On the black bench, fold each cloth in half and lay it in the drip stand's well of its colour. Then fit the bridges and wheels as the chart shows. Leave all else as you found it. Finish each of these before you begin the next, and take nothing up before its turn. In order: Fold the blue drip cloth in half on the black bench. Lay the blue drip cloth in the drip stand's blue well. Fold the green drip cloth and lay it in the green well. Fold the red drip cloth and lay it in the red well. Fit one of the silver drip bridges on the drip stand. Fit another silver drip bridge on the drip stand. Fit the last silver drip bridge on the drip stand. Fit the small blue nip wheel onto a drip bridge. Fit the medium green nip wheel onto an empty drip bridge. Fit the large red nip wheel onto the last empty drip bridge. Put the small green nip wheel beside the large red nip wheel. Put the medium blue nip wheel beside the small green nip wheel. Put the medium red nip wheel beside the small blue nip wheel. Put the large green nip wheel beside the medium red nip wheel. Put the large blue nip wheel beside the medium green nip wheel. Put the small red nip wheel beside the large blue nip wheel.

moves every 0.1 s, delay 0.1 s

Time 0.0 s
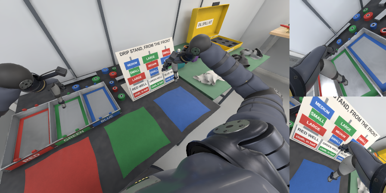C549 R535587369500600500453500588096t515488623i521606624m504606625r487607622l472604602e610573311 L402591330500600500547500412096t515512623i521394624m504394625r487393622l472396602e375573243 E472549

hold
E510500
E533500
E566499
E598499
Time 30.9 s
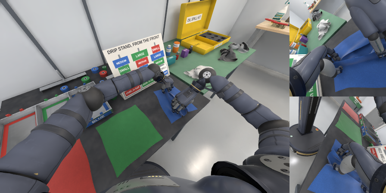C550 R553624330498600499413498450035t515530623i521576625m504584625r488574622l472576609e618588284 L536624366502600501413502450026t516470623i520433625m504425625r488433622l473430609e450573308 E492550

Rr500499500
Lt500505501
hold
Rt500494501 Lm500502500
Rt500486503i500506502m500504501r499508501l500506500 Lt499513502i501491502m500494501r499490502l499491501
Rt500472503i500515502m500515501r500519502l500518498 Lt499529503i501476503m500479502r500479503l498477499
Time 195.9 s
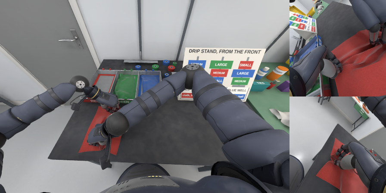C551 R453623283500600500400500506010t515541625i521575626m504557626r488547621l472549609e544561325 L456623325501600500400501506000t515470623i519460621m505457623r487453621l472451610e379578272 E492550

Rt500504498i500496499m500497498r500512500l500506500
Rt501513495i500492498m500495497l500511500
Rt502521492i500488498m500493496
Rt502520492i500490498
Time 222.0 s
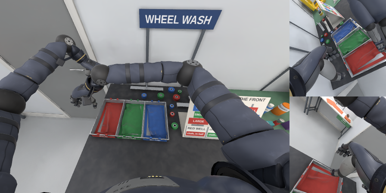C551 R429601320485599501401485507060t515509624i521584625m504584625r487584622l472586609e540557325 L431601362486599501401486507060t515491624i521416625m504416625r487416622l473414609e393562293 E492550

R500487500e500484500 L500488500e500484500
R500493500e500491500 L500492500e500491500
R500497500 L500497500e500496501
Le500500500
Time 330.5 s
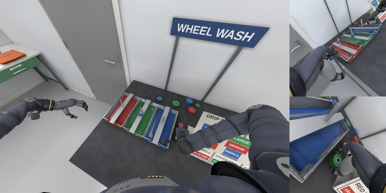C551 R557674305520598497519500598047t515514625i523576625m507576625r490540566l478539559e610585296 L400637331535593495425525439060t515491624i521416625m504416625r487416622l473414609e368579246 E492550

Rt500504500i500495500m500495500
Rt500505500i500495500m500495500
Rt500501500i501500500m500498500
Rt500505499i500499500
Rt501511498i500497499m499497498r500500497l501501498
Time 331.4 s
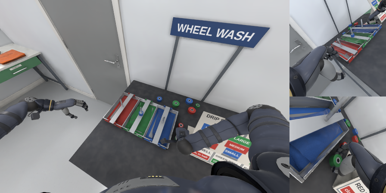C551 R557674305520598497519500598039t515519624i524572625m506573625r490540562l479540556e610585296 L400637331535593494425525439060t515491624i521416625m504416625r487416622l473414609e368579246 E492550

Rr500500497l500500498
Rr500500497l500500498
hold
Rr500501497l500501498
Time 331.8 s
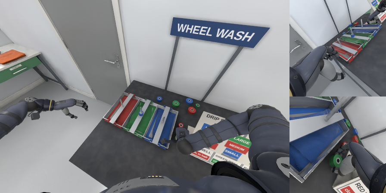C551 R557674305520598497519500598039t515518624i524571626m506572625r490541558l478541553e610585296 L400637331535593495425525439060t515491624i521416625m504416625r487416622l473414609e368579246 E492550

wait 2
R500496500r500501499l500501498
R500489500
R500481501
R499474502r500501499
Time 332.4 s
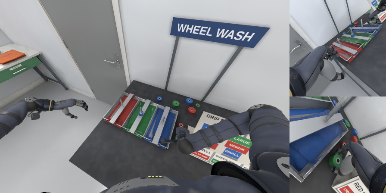C551 R558671305520598497519500598039t515518624i524571626m506572625r490542557l478542551e612582295 L400637331535593494425525439060t515491624i521416625m504416625r487416622l473414609e368579246 E492550

R498472503
R498474505e504486502
R497476510e503485504
R496477516e501486505
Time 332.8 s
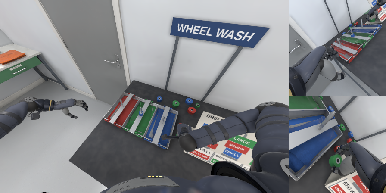C551 R557660307520598497519499598039t515518624i524571626m506572625r490542556l478542551e614577296 L400637331535593495425525439060t515491624i521416625m504416625r487416622l473414609e368579246 E492550

R494478520
R492479521
R490479519500501500500
R488479516500502500500
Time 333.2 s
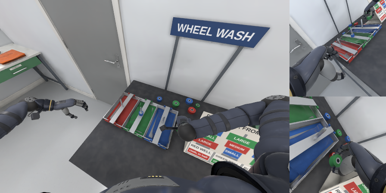C551 R554650316520598496519500598039t515518624i524571626m506572625r490542556l478542551e614572298 L400637331535593494425525439060t515491624i521416625m504416625r487416622l473414609e368579246 E492550

R486479515500502500500
R484478514500503500500
R482480514500503500500e483493517
R481484513499503500500e480494518
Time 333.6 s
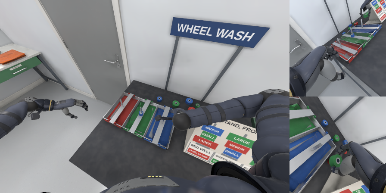C551 R547641322520598496523500597039t515518624i524571626m506572625r490542556l478542551e608569305 L400637331535593495425525439060t515491624i521416625m504416625r487416622l473414609e368579246 E492550

R479488513500503500500e479499517
R476493512e476502517
R476497509
R479500507
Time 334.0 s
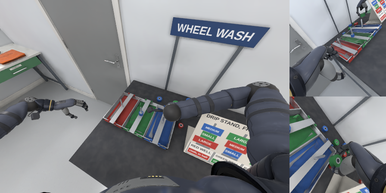C551 R537636328520598495526500597039t515518624i524571626m506572625r490542556l478542551e598569312 L400637331535593494425525439060t515491624i521416625m504416625r487416622l473414609e368579246 E492550

R484503505
R490506503
R496505501
R499502500
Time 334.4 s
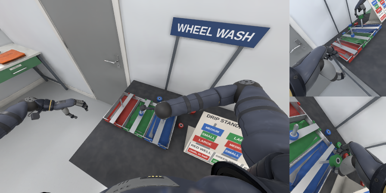C551 R531638330520598495526500597039t515518624i524571626m506572625r490542556l478542551e594571314 L400637331535593495425525439060t515491624i521416625m504416625r487416622l473414609e368579246 E492550

hold
hold
R500500500
R499501500501500500500
R499503499
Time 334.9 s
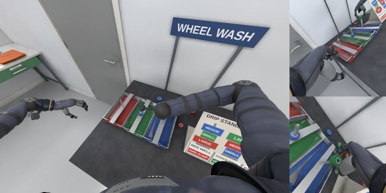C551 R531638330520598495526499597039t515518624i524571626m506572625r490542556l478542551e593571314 L400637331535593495425525439060t515491624i521416625m504416625r487416622l473414609e368579246 E492550

R499503499
R499503499
R499503499500500501500
R500503500
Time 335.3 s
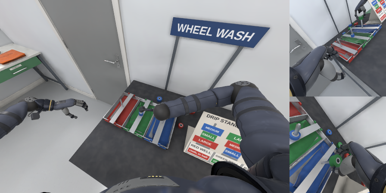C551 R531640329519598496526499597039t515518624i524571626m506572625r490542556l478542551e593573314 L400637331535593494425525439060t515491624i521416625m504416625r487416622l473414609e368579246 E492550

R501503500
R501504500
R500504500
R500504500
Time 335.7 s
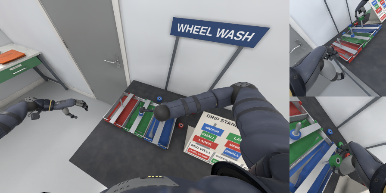C551 R531642329519598496526499597039t515518624i524571626m506572625r490542556l478542551e593573314 L400637331535593495425525439060t515491624i521416625m504416625r487416622l473414609e368579246 E492550

R500504500
R500505500
R500505500
R500505499
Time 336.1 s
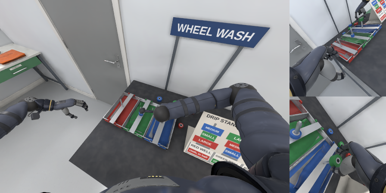C551 R531644330519598496526499597039t515518624i524571626m506572625r490542556l478542551e593574314 L400637331535593495425525439060t515491624i521416625m504416625r487416622l473414609e368579246 E492550

R500505499
R500505500e497500501
R500505500
R500505500
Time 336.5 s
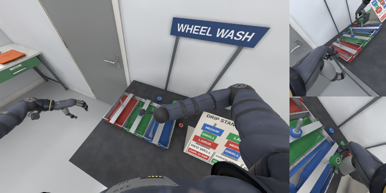C551 R531646329519598496526499597039t515518624i524571626m506572625r490542556l478542551e592575314 L400637331535593495425525439060t515491624i521416625m504416625r487416622l473414609e368579246 E492550

R500505500
R500505500
R500505500
R500506500
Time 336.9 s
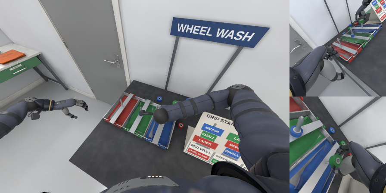C551 R531648329519598496526499597039t515518624i524571626m506572625r490542556l478542551e592576314 L400637331535593495425525439060t515491624i521416625m504416625r487416622l473414609e368579246 E492550

R500506500
R500505500
R500505500
R500505500
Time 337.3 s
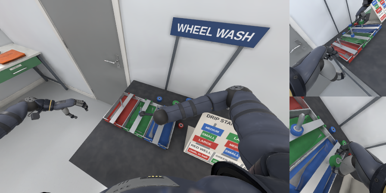C551 R531651330519598496526499597039t515518624i524571626m506572625r490542556l478542551e591578313 L400637331535593495425525439060t515491624i521416625m504416625r487416622l473414609e368579246 E492550

R500505500
R500505500
R500505500
R500505500
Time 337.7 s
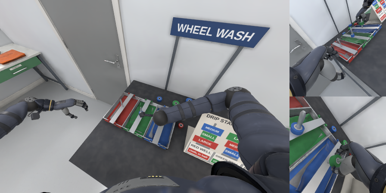C551 R531653330519598496526499597039t515518624i524571626m506572625r490542556l478542551e591579313 L400637331535593495425525439060t515491624i521416625m504416625r487416622l473414609e368579246 E492550

R500505500
R500506499
R500506499
R500505500
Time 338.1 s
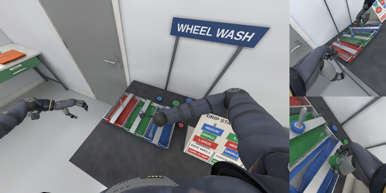C551 R531656329519598496526499597039t515518624i524571626m506572625r490542556l478542551e591580313 L400637331535593495425525439060t515491624i521416625m504416625r487416622l473414609e368579246 E492550

R500505500
R500505500e496499502
R500505500e496499502
R500505500e498502500
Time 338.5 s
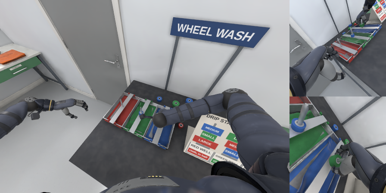C551 R531658330519598496526499597039t515518624i524571626m506572625r490542556l478542551e590581313 L400637331535593495425525439060t515491624i521416625m504416625r487416622l473414609e368579246 E492550

R500505500
R500505500
R500505500
R500506500
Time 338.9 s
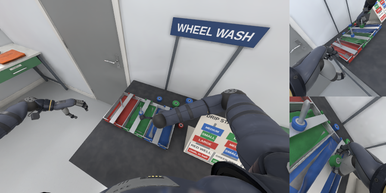C551 R531660330519598496526499597039t515518624i524571626m506572625r490542556l478542551e589582313 L400637331535593494425525439060t515491624i521416625m504416625r487416622l473414609e368579246 E492550

R500505500
R500504500
hold
R500501500
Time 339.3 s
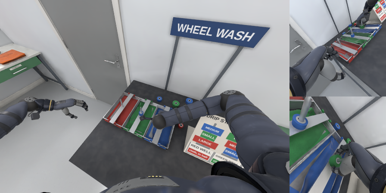C551 R531662330519598496526499597039t515518624i524571626m506572625r490542556l478542551e589583312 L400637331535593495425525439060t515491624i521416625m504416625r487416622l473414609e368579246 E492550

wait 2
Rt500509499i499495499m500496499
Rt500502500i500499500m500499500
Rt500499500i500501500m500501500
Rt500498500i500503500m500503500
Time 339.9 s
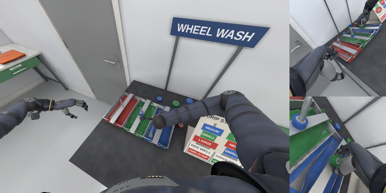C551 R531662330519598496526499597041t514517625i524572626m506573625r490542556l478542551e589583312 L400637331535593495425525439060t515491624i521416625m504416625r487416622l473414609e368579246 E492550

Rt500497500i500504500m500504500
Rt500495500i500507500m500506500r500500501l500500501
Rt500488500i500514500m500513500r500500504l500498504
Rt501488500i500515500m500514500r500498505l500499503
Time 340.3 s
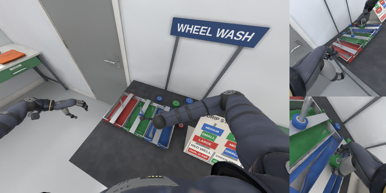C551 R531662330519598496526499597054t514511625i524580626m506580626r490542557l478541552e589583312 L400637331535593495425525439060t515491624i521416625m504416625r487416622l473414609e368579246 E492550

Rm500511500r500498509l501498505
Rr499499507l500500503
Rr499500506l500500503
Rr500500502l500500502
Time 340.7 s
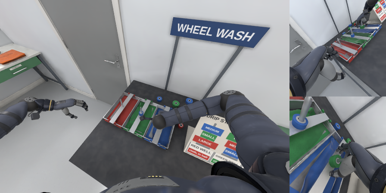C551 R531662330519598496526499597074t515502625i524591626m506591626r490541566l478540557e589583312 L400637331535593494425525439060t515491624i521416625m504416625r487416622l473414609e368579246 E492550

hold
Rl501500501
R501499499l501500501
R503495499
R504489499
R502482499l500499501
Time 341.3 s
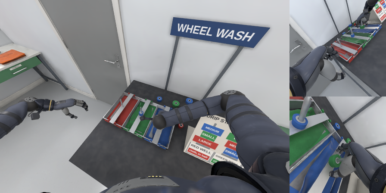C551 R531661329519598496526499597074t515502625i524591626m506591626r490540567l479540559e590582312 L400637331535593494425525439060t515491624i521416625m504416625r487416622l473414609e368579246 E492550

R500477500
R500474500e502485504
R500473500e503485504
R500474500e504488502
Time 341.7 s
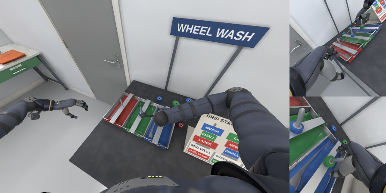C551 R532651329519598496526499597074t515502625i524591626m506591626r490540567l479539559e592576313 L400637331535593495425525439060t515491624i521416625m504416625r487416622l473414609e368579246 E492550

R500476500e503488502
R500478500
R501482500500501500500
R503486502500504500500
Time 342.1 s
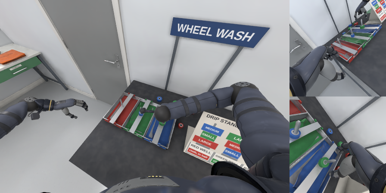C551 R531641329519598496526499597074t515502625i524591626m506591626r490540567l479539559e594572314 L400637331535593495425525439060t515491624i521416625m504416625r487416622l473414609e368579246 E492550

R507489505500507500500
R513490510500509500500
R518491512499510500500
R519493513500509500500
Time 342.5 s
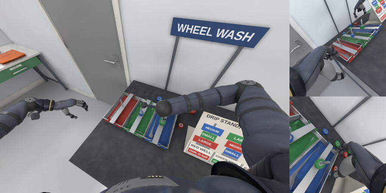C551 R536636332518598494536499593074t515502625i524591626m506591626r490540567l479539559e597569312 L400637331536593494425525439060t515491624i521416625m504416625r487416622l473414609e368579246 E492550

R518496513500508500500
R514498510500506500500
R509499507500503500500
hold
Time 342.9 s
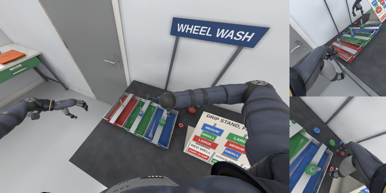C551 R542634337517598491546500589074t515502625i524591626m506591626r490540567l479539559e601568310 L400637331535593495425525439060t515491624i521416625m504416625r487416622l473414609e368579246 E492550

hold
hold
R500500500500501500500
R502502501500502500500e499498501
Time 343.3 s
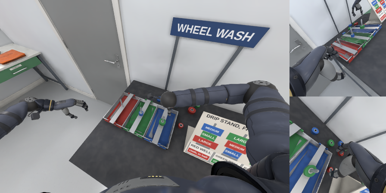C551 R543634338517598491547500588074t515502625i524591626m506591626r490540567l479539559e601568310 L400637331535593495425525439060t515491624i521416625m504416625r487416622l473414609e368579246 E492550

R506506505499505500500e499498501
R511512509498510500500
R517517513498516501500e499502500
R523522516498520501500e500500500
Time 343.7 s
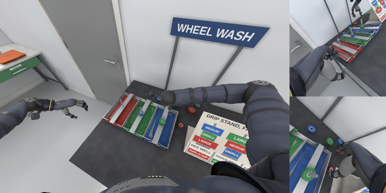C551 R548639341515598486560502580074t515502625i524591626m506591626r490540567l479539559e601568310 L400637331535593495425525439060t515491624i521416625m504416625r487416622l473414609e368579246 E492550

R528524519498524501500e499502500
R533526519499527501500e500504499
R538527519500530500500e500504499
R542526519501532500500e500504499
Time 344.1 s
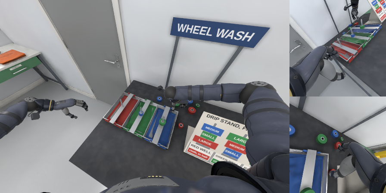C551 R561650349507598480586504550074t515502625i524591626m506591626r490540567l479539559e601569310 L400637331535593495425525439060t515491624i521416625m504416625r487416622l473414609e368579246 E492550

R544524518503532500500e500504499
R545521515505531499500e500504499
R544518512505530498500e500503499
R541514510505527498500e500503499
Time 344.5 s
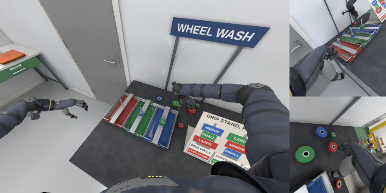C551 R578659355499599483599502510074t515502625i524591626m506591626r490540567l479539559e601571310 L400637331535593495425525439060t515491624i521416625m504416625r487416622l473414609e368579246 E492550

R536511509506524498500e500503499
R531507507505520498500e500502499
R523505505504514498500e500502499
R515503502503509499500e500501500
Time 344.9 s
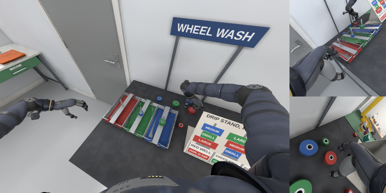C551 R594663359498600492597500475074t515502625i524591626m506591626r490540567l479539559e601572309 L400637331535593495425525439060t515491624i521416625m504416625r487416622l473414609e368579246 E492550

R507501500
R502500500
hold
hold
hold
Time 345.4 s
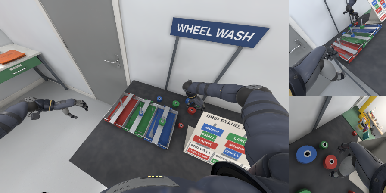C551 R596664360498600493596500471074t515502625i524591626m506591626r490540567l479539559e601572309 L400637331535593494425525439060t515491624i521416625m504416625r487416622l473414609e368579246 E492550

R500501500
R500502500
R500504500500500499500
R500505500
R500506500
